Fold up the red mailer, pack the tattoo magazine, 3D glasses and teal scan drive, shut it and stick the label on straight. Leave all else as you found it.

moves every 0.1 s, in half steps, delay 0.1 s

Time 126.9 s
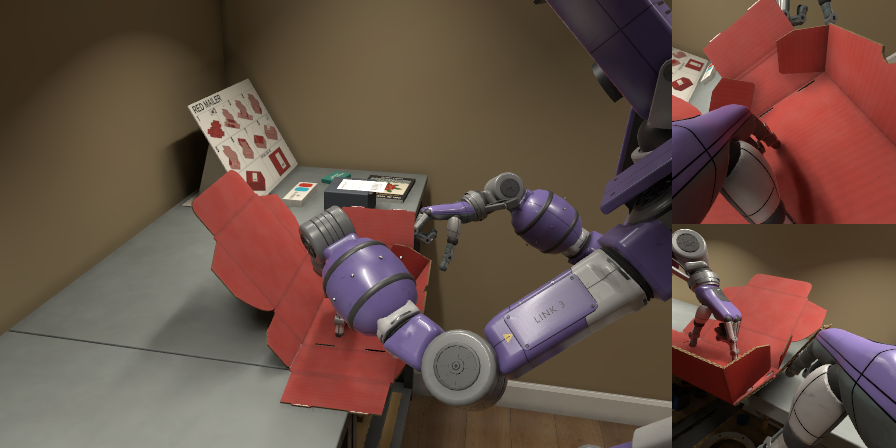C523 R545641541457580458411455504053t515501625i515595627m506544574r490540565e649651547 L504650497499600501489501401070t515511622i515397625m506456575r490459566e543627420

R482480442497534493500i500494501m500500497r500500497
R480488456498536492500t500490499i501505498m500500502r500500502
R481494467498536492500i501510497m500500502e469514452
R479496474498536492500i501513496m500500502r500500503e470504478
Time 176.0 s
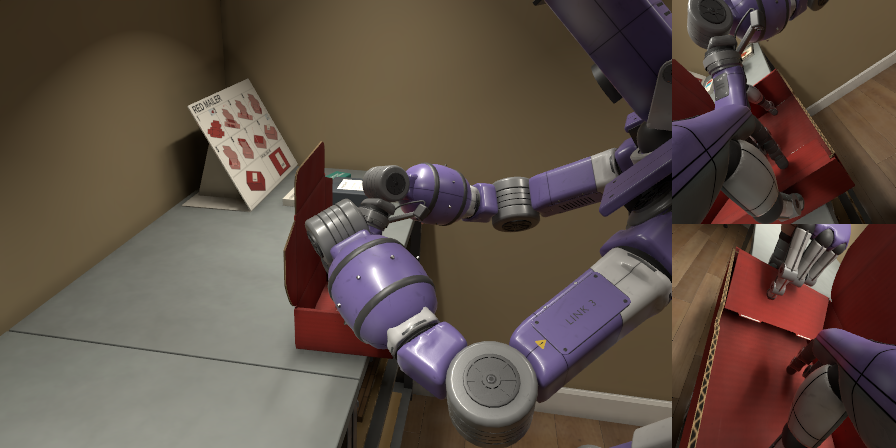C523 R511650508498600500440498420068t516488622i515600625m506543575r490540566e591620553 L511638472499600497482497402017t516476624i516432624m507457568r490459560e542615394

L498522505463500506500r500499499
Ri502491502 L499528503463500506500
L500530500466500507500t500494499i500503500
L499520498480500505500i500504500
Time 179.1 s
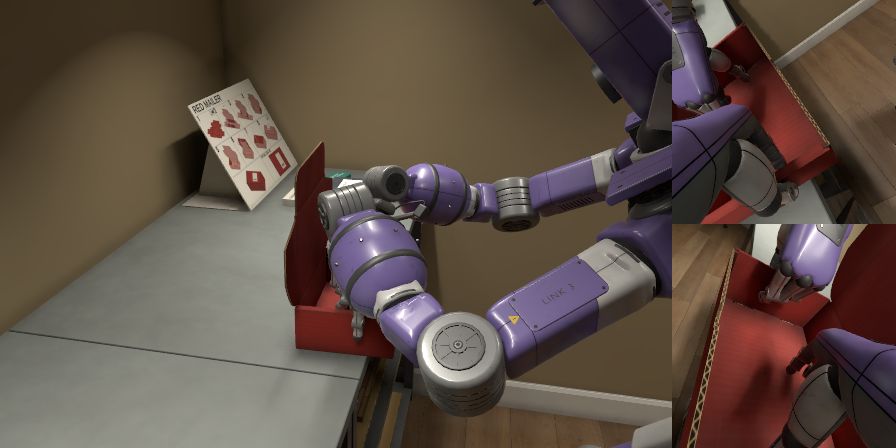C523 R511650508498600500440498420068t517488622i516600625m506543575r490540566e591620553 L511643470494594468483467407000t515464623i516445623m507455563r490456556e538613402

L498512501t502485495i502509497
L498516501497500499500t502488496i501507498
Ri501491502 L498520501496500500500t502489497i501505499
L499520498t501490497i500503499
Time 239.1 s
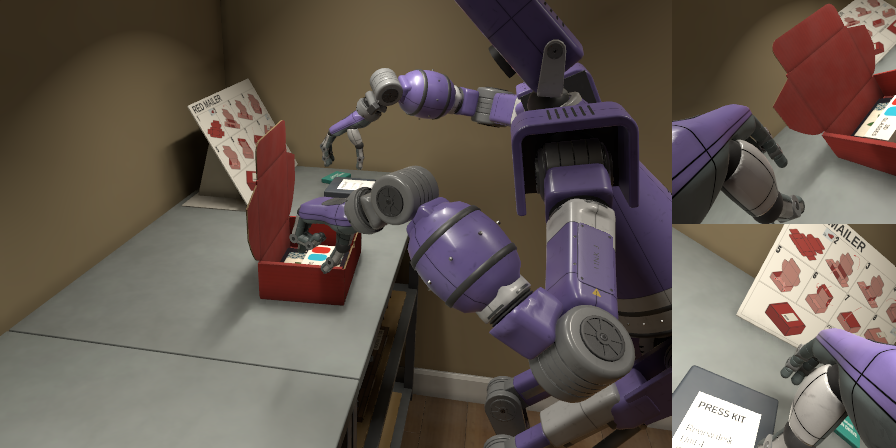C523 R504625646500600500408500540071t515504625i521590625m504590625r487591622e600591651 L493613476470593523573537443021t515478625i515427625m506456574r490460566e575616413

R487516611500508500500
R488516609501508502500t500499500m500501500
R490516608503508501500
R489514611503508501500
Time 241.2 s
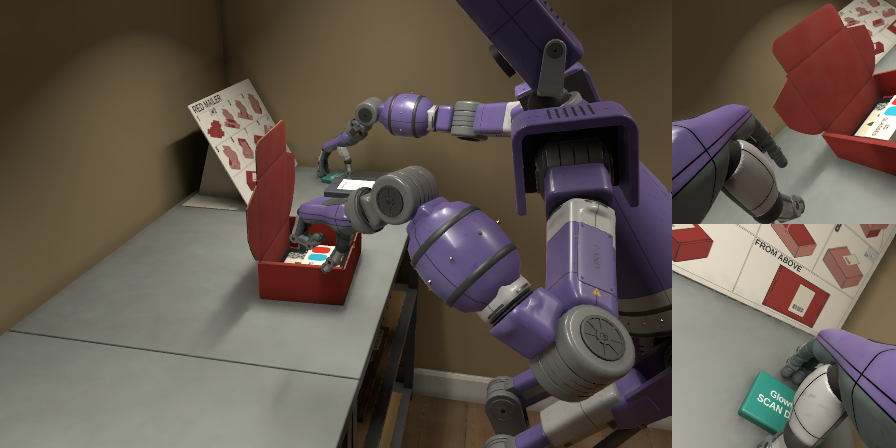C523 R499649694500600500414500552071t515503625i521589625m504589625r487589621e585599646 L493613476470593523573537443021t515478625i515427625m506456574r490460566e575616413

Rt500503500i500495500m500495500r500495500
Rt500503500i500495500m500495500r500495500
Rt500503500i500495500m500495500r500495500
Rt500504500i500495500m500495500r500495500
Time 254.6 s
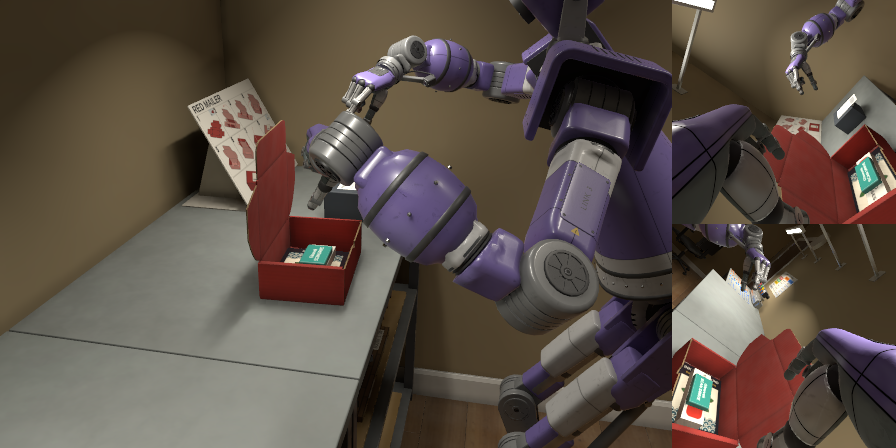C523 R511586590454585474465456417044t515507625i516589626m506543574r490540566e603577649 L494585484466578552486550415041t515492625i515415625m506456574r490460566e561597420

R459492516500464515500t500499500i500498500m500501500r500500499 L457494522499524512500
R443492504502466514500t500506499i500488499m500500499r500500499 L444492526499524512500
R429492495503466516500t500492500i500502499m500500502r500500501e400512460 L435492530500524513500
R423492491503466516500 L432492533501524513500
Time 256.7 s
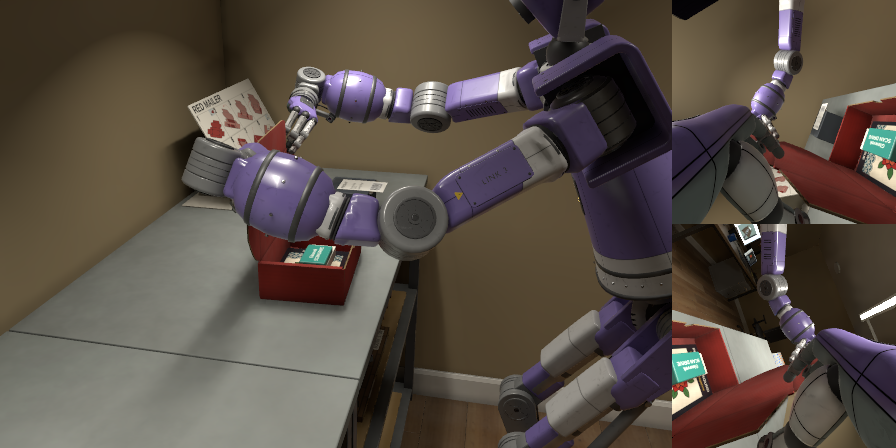C523 R476599577456572447533458416043t515507625i515586625m506544574r490540566e557584619 L465600513476572565442543431042t515492625i515414625m506456574r490460566e528592455

R504498498498532481500t500502500i500498500m500500499r500500501 L503498503495470480500t500499500i500502500m500501500r499500500
R505500498497532479500t500508500i500492500m500500498r500500499 L505498502495470480500t500497500i500502500m500500501r500500501
R507498497496530477500t500499500i500501500m500500501r500500501 L507498501495470480500t500496500i500506500m500500499r500500499
R510500498497530475500t500498500i499500500 L508498498496470477500t501489499i501514499m500500497r500500497
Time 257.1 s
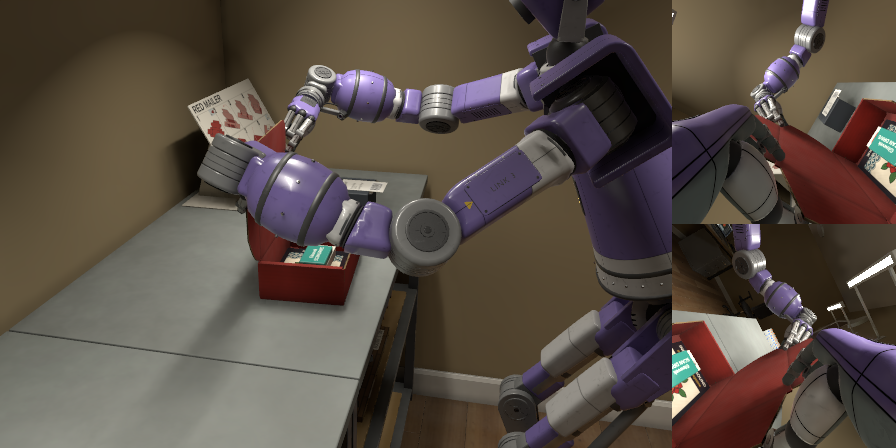C523 R476599577456578456507454412033t515514625i516580626m506544573r490540566e564587625 L465600513473578556465547419038t514490625i515417625m506457574r490460566e533596449

R509498496495528476500t501498500i499503500 L511498499497470475500t502480497i502522496r500500497
R509498496492528477500i499501500 L511500499497472475500t502480497i501517497m500500497r500500497
R509500496490530478500 L511500504500472476500t502491499i500503500m500500497r500500497
R509500496489530476500i499500500 L511498504504470474500t503499500i499496501
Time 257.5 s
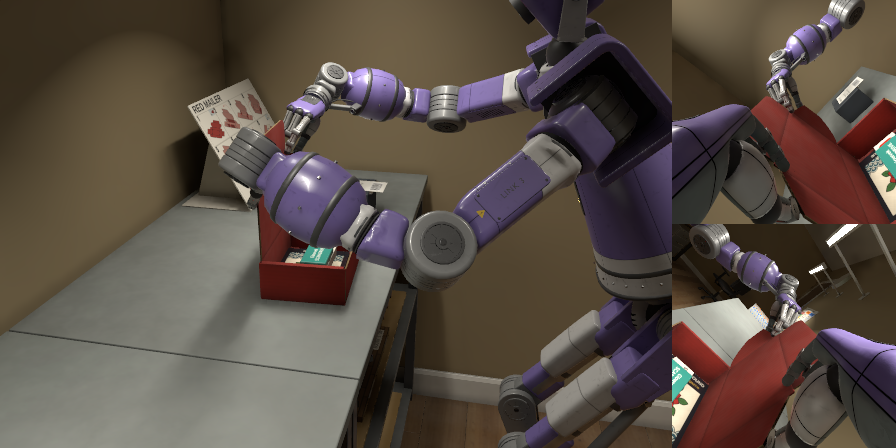C523 R478599576462584461480451415035t513512624i515580626m506544574r490540567e569588630 L468600512477584549492548413013t513475623i517436623m506457570r490460562e537598444

R508500494487528477500t503505500i500495500m500500499r500500499 L511498504505472473500t503503500i499493501m500501500r501500500
R506500495485526476500t503510499i500491499m500500497r500500497 L508500503507474473500t503503501i499493501m500500503r500500503
R506500495481524478500t504516498i501486498 L508500503510476473500t503509501i498488501m500500505r500500505
R506500493478524481500t503515498i500489498m500500497r500500497e520500515 L506500504513476476500t503505502i498491502m500499504
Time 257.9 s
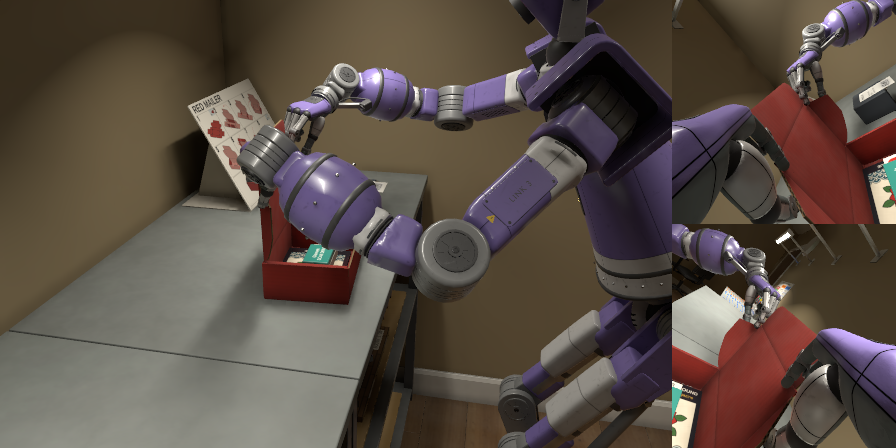C523 R480599575469586460455449427028t512516624i516573625m506544572r490540565e573588633 L470599513484586549519551416017t512477623i517432624m506457571r490460563e541600440

R505500491476526482500t503508499i500497499m500500497r500500497 L506502504516474477500t504507501i498489501
R505500491475526483500t503503500i500503501 L507502506520474476500t506504501i498492501
R506500489473524488500t503500500i499505501m500499500r500500499 L508504507523476478500i498493500
R506502489470522492500t503498501i499506501m500500502r500500503 L508504507525478482500t506500500
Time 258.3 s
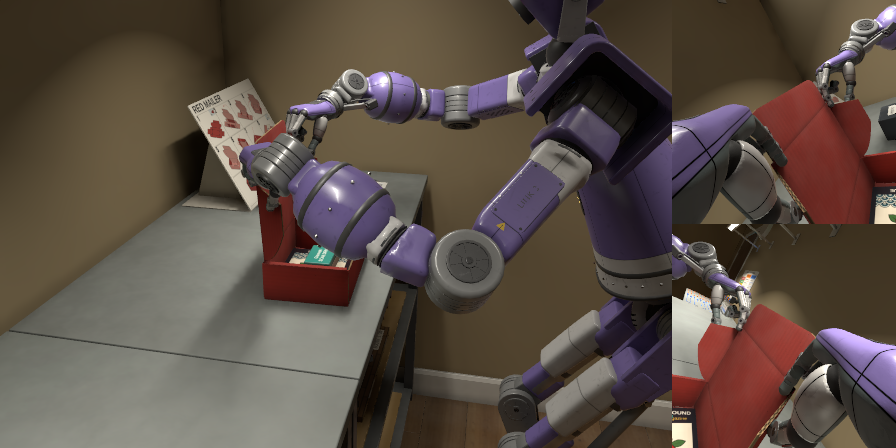C523 R481599573471582451436445446018t512523623i516568624m506544569r490540561e578589636 L471599514489582557542556428028t512484624i515425625m506456574r490460566e546603438

R508504490468520497500t503497501i499506501m500500505r500500505 L510506507526478486500t506499500i499496500
R509506491468518502500t503498501i499505501m500500502 L511506506530480489500t504496500i500500501
R513508490467518504500t504498501m500500502 L515506504532482494500t502494500i501505500
R514508492470514507500t504498501i499503501m500500502 L515508504530486497500t501484497i502515497m500500497r500500498
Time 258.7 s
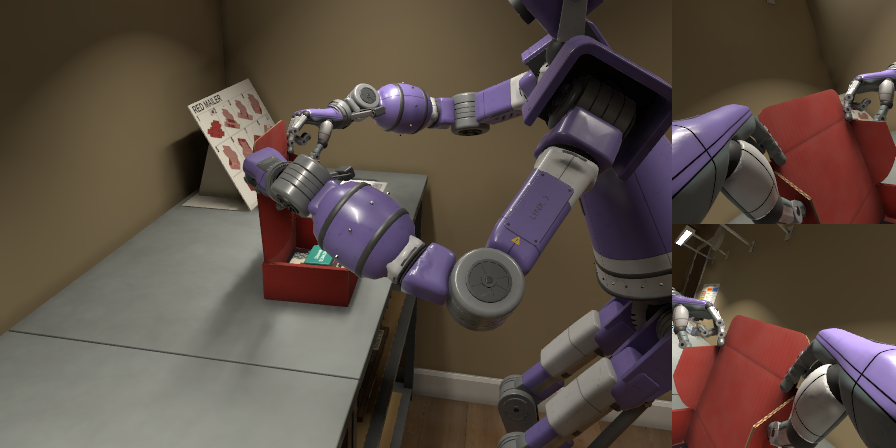C523 R483600571464570438429436469022t512521624i515572625m506543572r490540566e585595636 L473600516487570570558563448027t515482624i515424626m506456574r490460566e554611437

R505504498488500508500t505498501i499503501 L507504501512500503500t500499500i500501500m500500501r500500501
R496500502509484505500t505498500i500502500 L497500499494516507500t501503500i499494501m500500501r500500501
R491498504521476503500 L489496496483526510500t501507501i499492501
R492496506523474503500 L489498496479528512500t502505501
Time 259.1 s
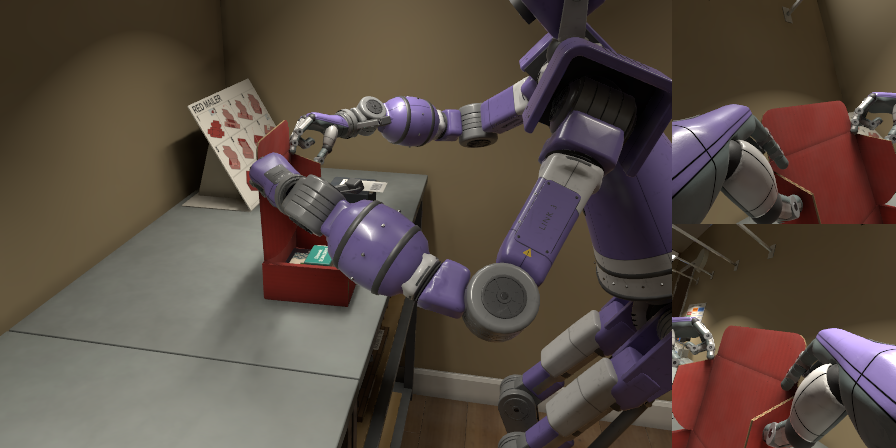C523 R484600571464566434433433469026t516518625i515575626m506543574r490540566e584598634 L475600516488566574554567449024t514480624i515426626m506456574r490460566e553611439

R493496508525472502500t502499500i500502500 L491496495476528511500t502504500i500498500
R493496508526472504500t501498500i500503500 L491496495475528512500t502504500i500498500
R493496508526472504500t500499500 L490496493476526511500i500498500
R492496506525474502500t499500500 L491496495478526510500t501502500
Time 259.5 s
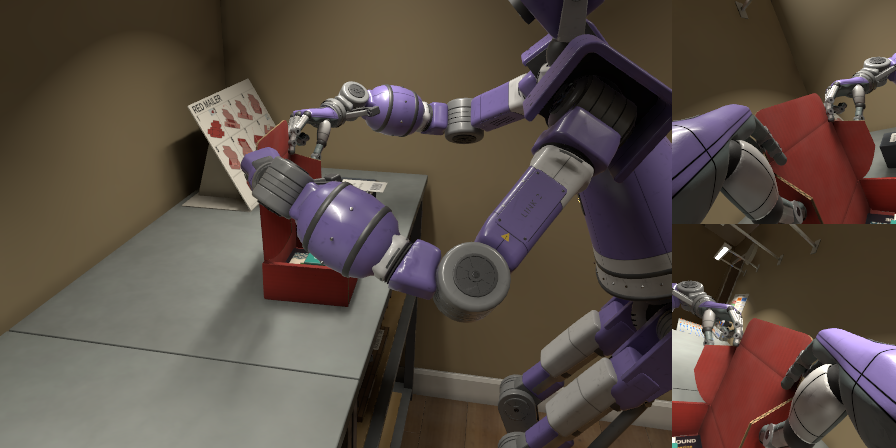C523 R483600573475577441444439444030t517515625i515577626m506543574r490540566e575594631 L473600514496577563535560428030t515485624i515423625m506456574r490460566e543604441

R495496504516486501500 L495496498485516507500
Rt499501500i500501499 L497498499
Rt499502500 Lt500499500
R500500500499500498500 Lt500498500
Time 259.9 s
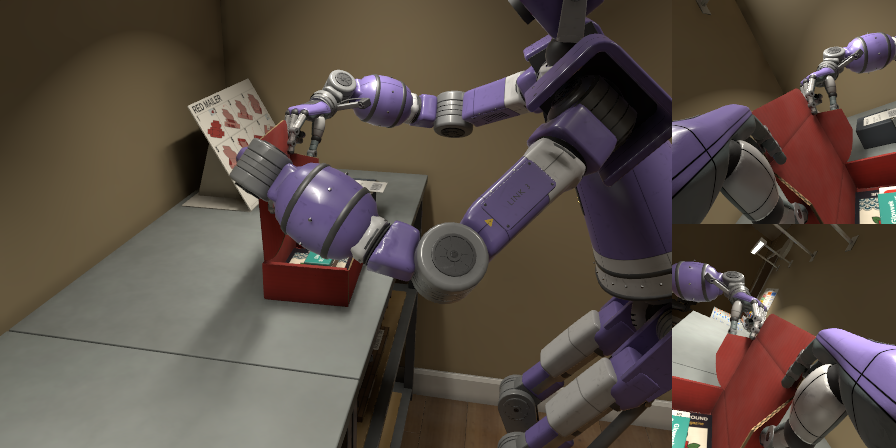C523 R482599574479582447450444433031t516515625i515578625m506543574r490540566e571591630 L472600514499582557526555421032t515487624i515423625m506456574r490460566e539601443

Ri499501500
R498500501500500500500t500502500 Lt500498500
R500500500i500500501 Lt500498500
R501494502e500490504 L502500499502502499500t500501500i500496500
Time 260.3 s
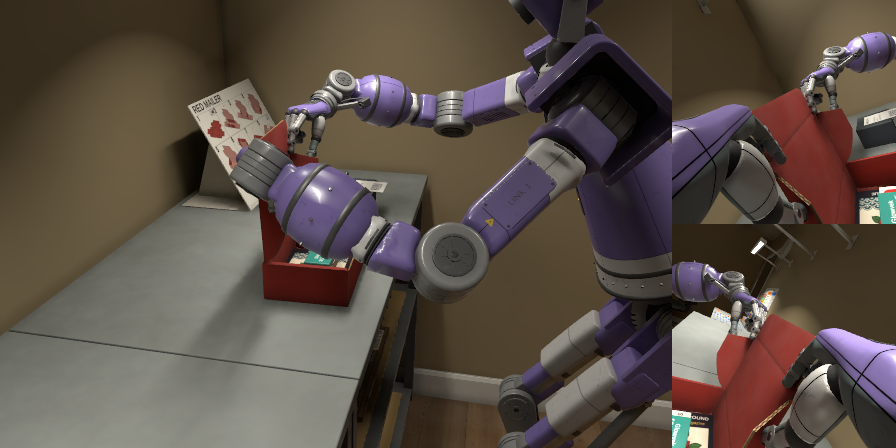C523 R482599574480582447450445433030t515516625i515579625m506543574r490540566e571591630 L472600513499582557526555421031t515485624i515423625m506456574r490460566e539601443

R506468517i500499500 L503506497504510500500t501505500i500494500
R511440530t500503500i500497500 L503510492505518502500t501503500i500497500
R507440515503498501500t500506499i500494499m500500499 L505512491508522503500t500507500i500494500
R499452494506494504500t501513498i501487498m500500497r500500497 L507514490508524503500t500502500i500498500
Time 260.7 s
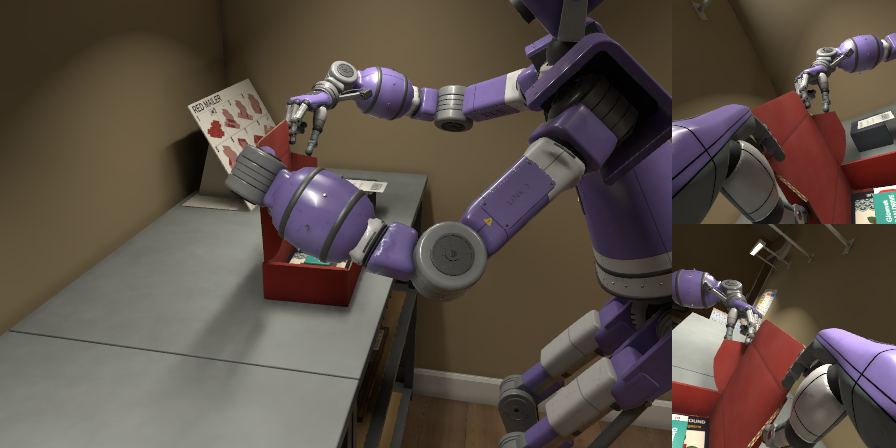C523 R484591578480582447450445433027t515518625i515576625m506543574r490540566e572586633 L473601512503580559518558420037t515489624i515418625m506456574r490460566e538601445

R493462479508494503500t501521495i502479495m500500497 L506514489507522501500t500507500i500493500
R492462477508494503500t500500501i500499501m500500501r500500501 L504514489507522501500t500502500i500498500
R492462477508494503500t500498501i500502501m500500502r500500501 L505514491507524501500t500507500i500493500
R491464476506494504500t500493502i499506502r500500502 L505514491507524501500t500503500i500497500
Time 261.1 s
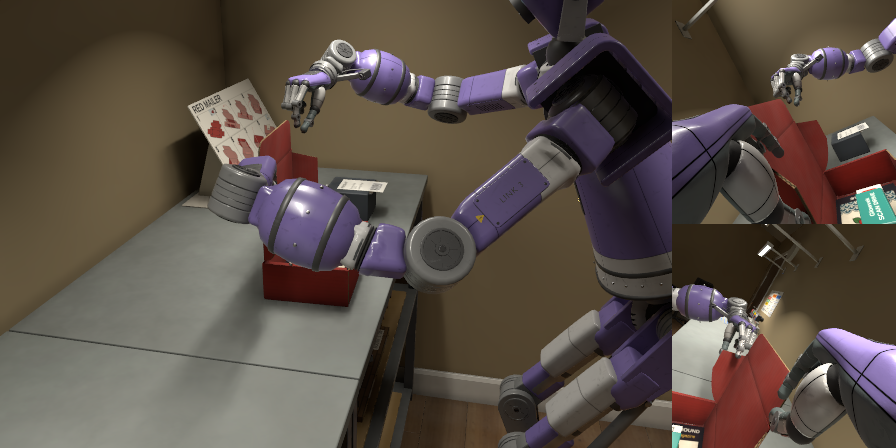C523 R482582574480585451455447428009t515530623i516564624m506543573r490540565e566581630 L474604510513577563504563422045t515494624i515412625m506456574r490460566e535599450

R489464472507494506500t500501500i500499500 L507512490507522501500t500508500i500493500
R487468466509494505500t499500501i499502501m500500501 L505512491505520502500t500511500i500492500
R483472453509494505500t500503500i500499500e468468477 L502508495503514501500t500513499i500489499
R476480438509494505500t501511498i501491498m500500498r500500498 Li500491498
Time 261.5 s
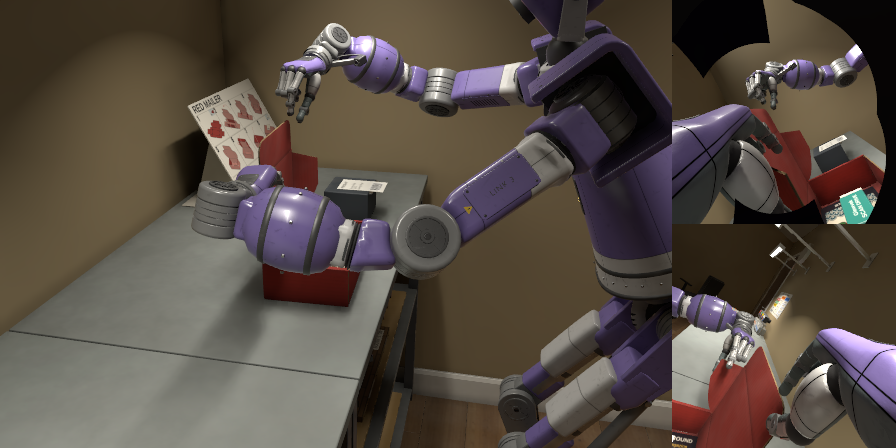C523 R480575567479587455460450423012t515528624i515567625m506543574r490540566e560575626 L476606508522574564491567426062t515506625i515401626m506456574r490460566e531596454

R468486416511492506500t500503500i500496500m500501500r499500500 Lt500504499
R463492400511492506500t499502501r500500501 L499500498
R463494394511492506500t499499501i499500501m500500501r500500501
R462496397511492506500t500503500i500497500
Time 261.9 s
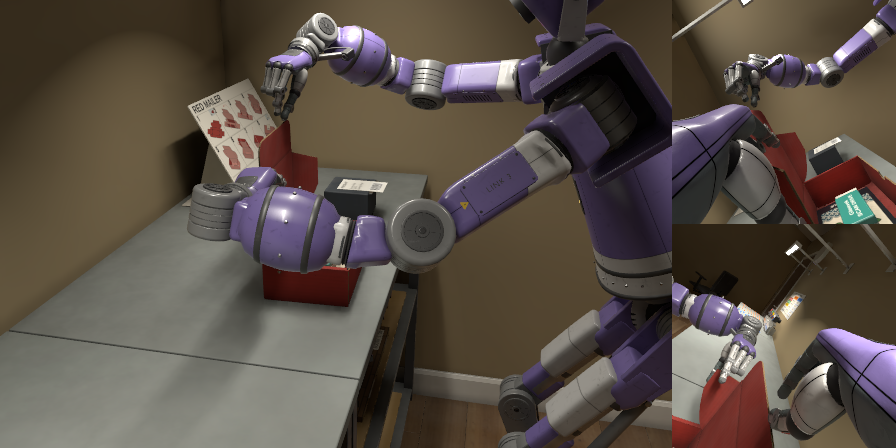C523 R473573549479589460466455417006t515533624i516563625m507544574r490540566e549570613 L476607508523574564490567426071t515512623i515396624m506456574r490460566e530596455

R461496395512492508500t500503500i500496500
R463500400510492508500t500504500i500496500e463464414
R470516415510494507500i501496500
R477532440506496504500t501507498i501494498m500500499r500500499
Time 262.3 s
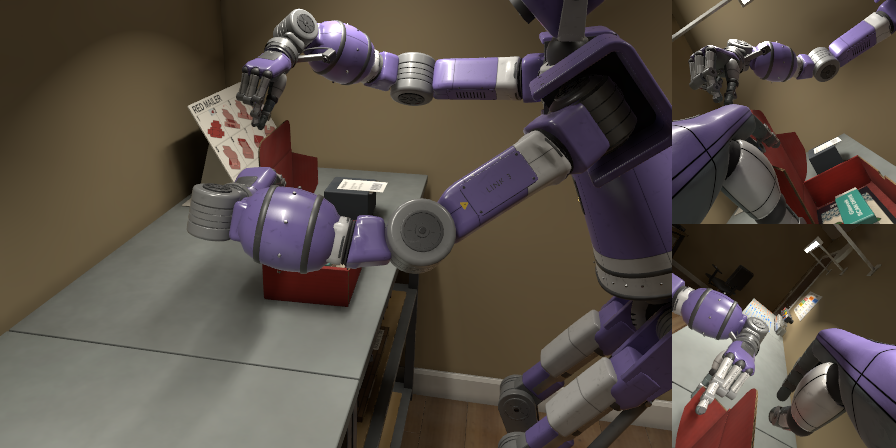C523 R465573527477591467474461412000t515537624i516558625m507543574r490540566e540563594 L476607508523574563490567426071t515512623i515396624m506456574r490460566e530596455

R487544471t500501500i500499500m499500500r501500500
R495546489501500502500t500504499i500497499r500500499
R500530500t500509497i501491497m500500497r500500497
Rt500498501i500501501m500500501r500500501
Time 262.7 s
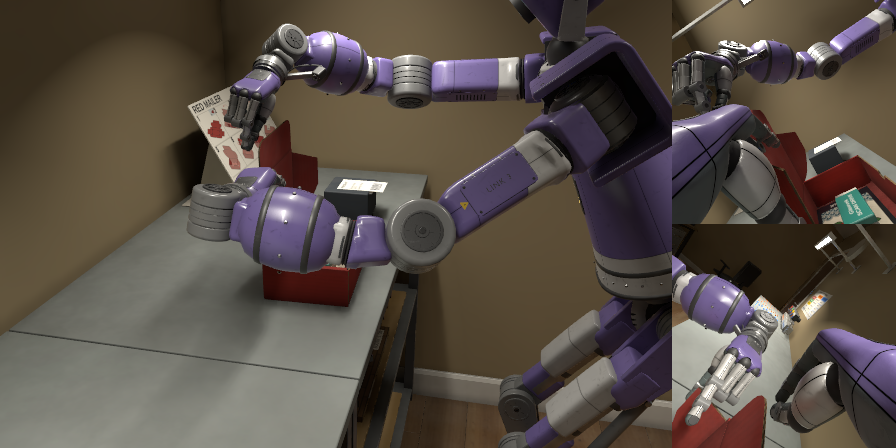C523 R462582521477592468475463411000t515541623i516554624m506543574r490540565e540567591 L476607508523574563490567426071t515512623i515396624m506456574r490460566e530596455

R500500500
Rt500496501m500500502r500500502
R502500499
R519500498 L496500502
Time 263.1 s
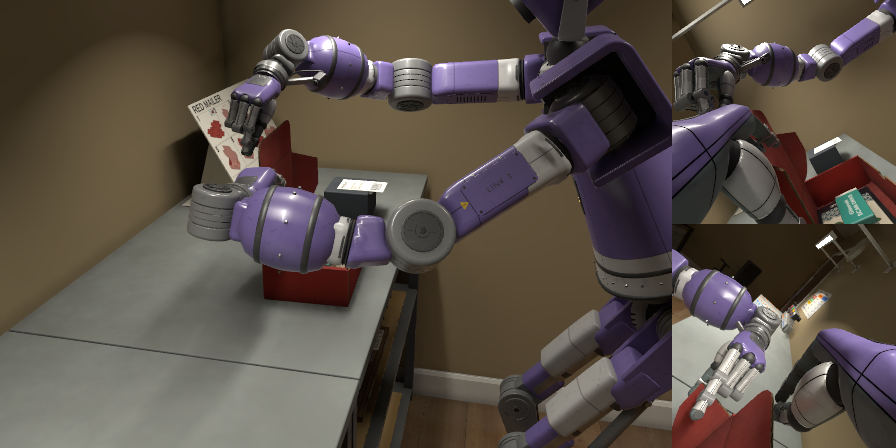C523 R462582521476592468475463411000t515538624i516556626m506543574r490540566e540567591 L476607508523574564490567426071t515512623i515396624m506456574r490460566e530596455

R537500494 L492498502
R543500493
R547502492
R547504492
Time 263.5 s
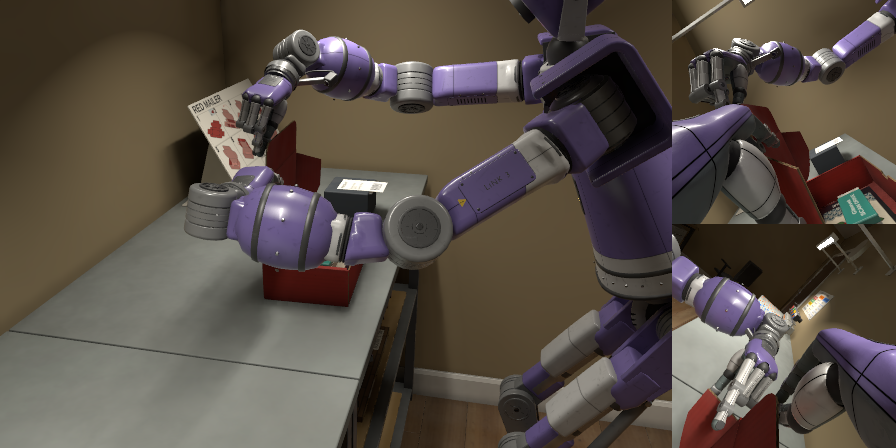C523 R470582520476592468475463411000t515537624i516556626m506543574r490540566e542570598 L475606509523574564490567426071t515512623i515396624m506456574r490460566e529595456

R546508490e512508532 L500502500
R542512492 L500504500501498502500
R542518492 L500504500501494502500i499497499
R538526491 L502506499500486504500
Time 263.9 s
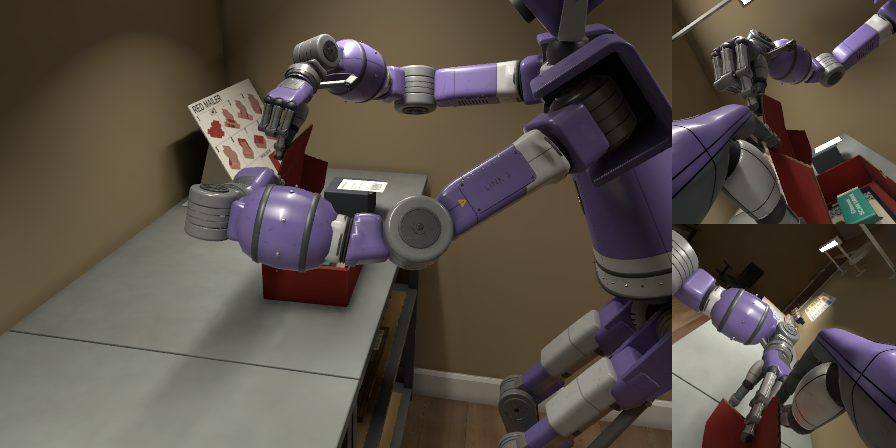C523 R478583519476592469475463411000t513537624i516556626m506543574r490540566e545572603 L475607509522574564490567426070t515512623i517397625m506456574r490460566e530595455

R532534494t505500500 L504508498502478508500i497496498
R526542504t509499501 L505512498502470510500i497495498e555542451
R519546513t510497502 L508510498501466511500i496495498
R511548519t511494503 L508512498501464511500
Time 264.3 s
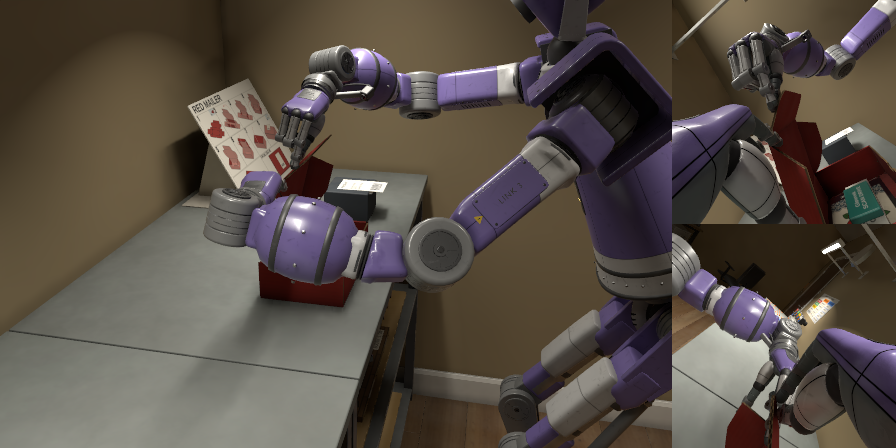C523 R485588518475592468475462411000t510542622i516556626m506543574r490540566e547576607 L476609508509574566496567426071t515512623i519396625m506456574r490460566e537602448

R504548523t510490504 L509512500501464511500i495497498
R496546524t509488504 L507512501501466511500
R489542525t505488503 L507510501500470509500i494499499
R489528518t501488503 L504506500500482504500
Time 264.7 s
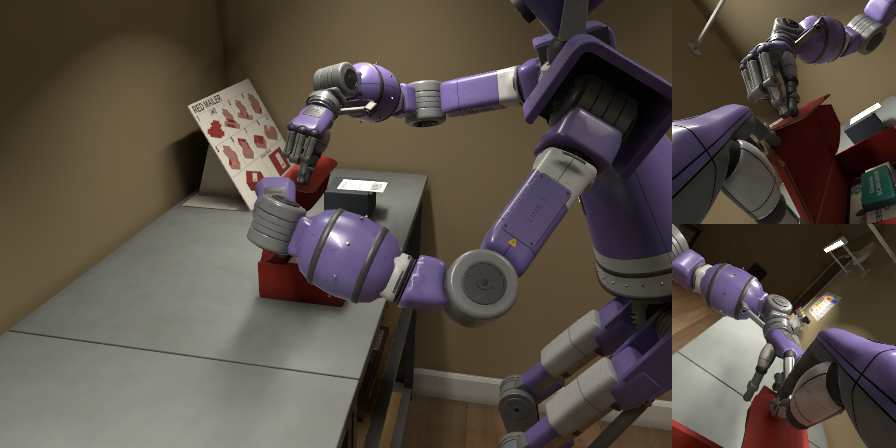C523 R486597523476592468475462411000t521542623i516556626m506543574r490540566e551582611 L477611508483574565509567426072t515512623i516394624m506456574r490460566e553611438

R493510510t498488503
R508474507t497489502 Li501500500
R517444514t496491502e501466522 Li503500501
R514424531t495494501 Li503501501
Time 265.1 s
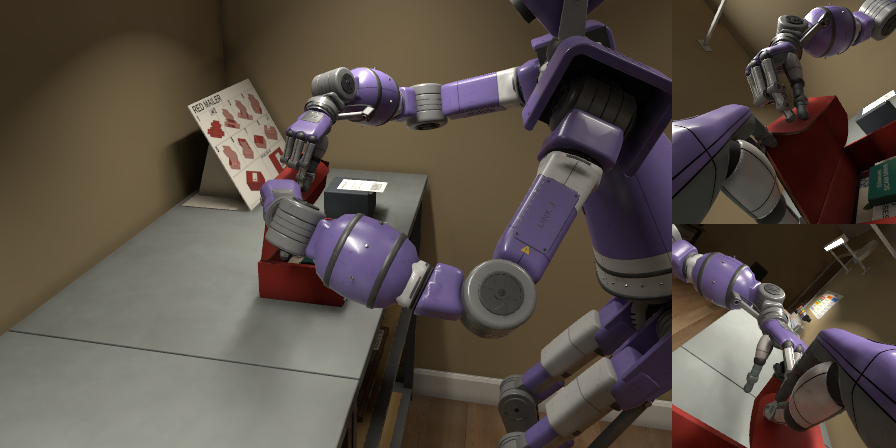C523 R487596525476592468475463411001t521533625i516556626m506543574r490540566e552580613 L477612508479574564513567427072t515512623i513393623m506456574r490460566e555611438

R504422551t494498500 L501498497
R498432569t495500499 L507490481
R497448580t498506499 L512482464
R498464591t500507499 L508474450
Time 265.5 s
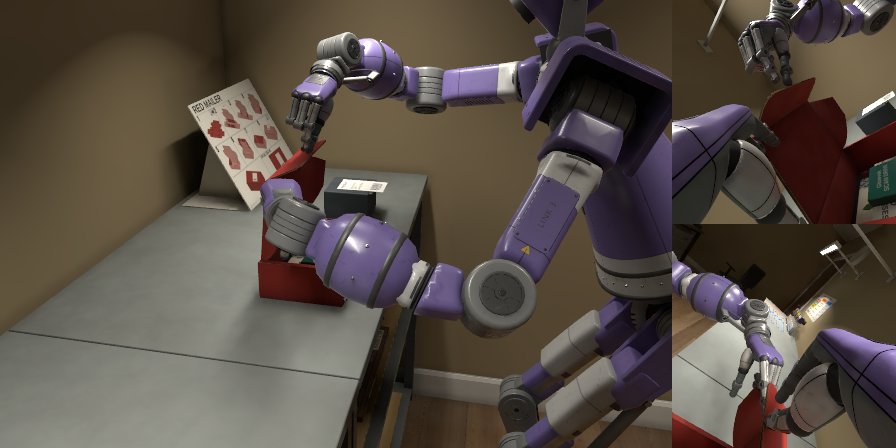C523 R488581537476592468475463411004t514531625i516556626m506543574r490540566e554573620 L478610505479574564513567427072t515512623i515394624m506456574r490460566e556610435

R497480594 L499472439
R495486599e530490537 L488484426
R496488592 L483498420
R497492556 L480504417
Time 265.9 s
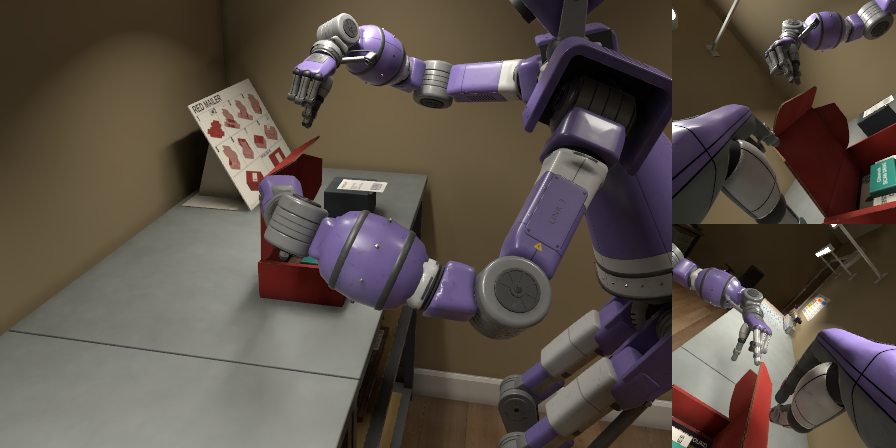C523 R487576558476592468475462411000t515537625i516556626m506543574r490540566e561571628 L478606491479574564513567427072t515512623i515394624m506456574r490460566e557606431

R498500519 L480504421
L487502449
hold
R501500502 L500500500
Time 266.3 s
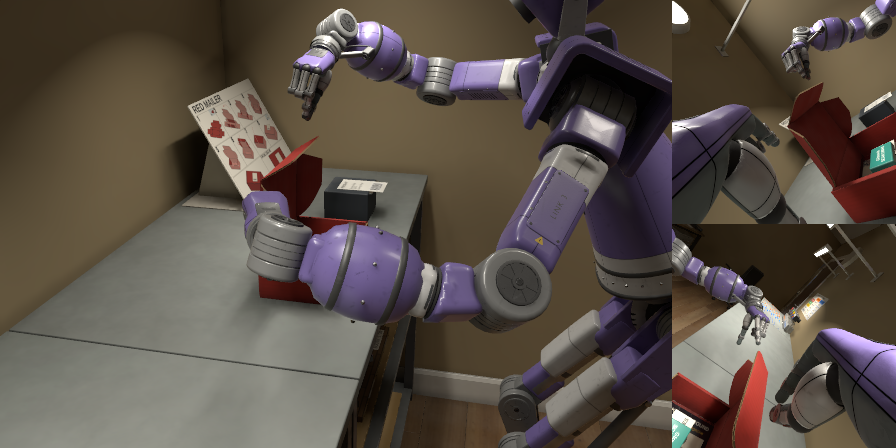C523 R487575562476592468475463411000t515537625i516556626m506543574r490540566e561571628 L475607478479574564512567427072t515512623i515394624m506456574r490460566e555604429

hold
hold
Li501500500m500500504r500500501
Li503500500m499497520r500502513
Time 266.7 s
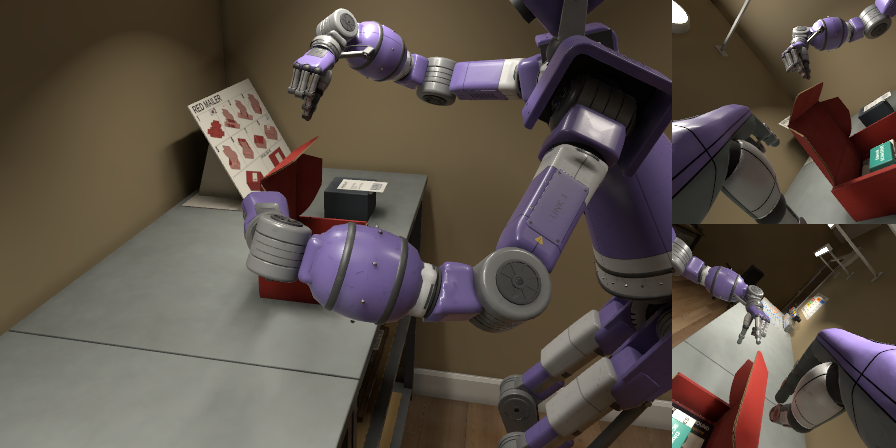C523 R487575562476592468475463411000t515537625i516556626m506543574r490540566e561571628 L475607478479574564513567427072t515512623i515394624m506456575r490460566e555604429

L500500500i505500501m498476542r498488541
Li505500500m498446543r497456552
Lm499449526r497439538
Lm500465507r500453513
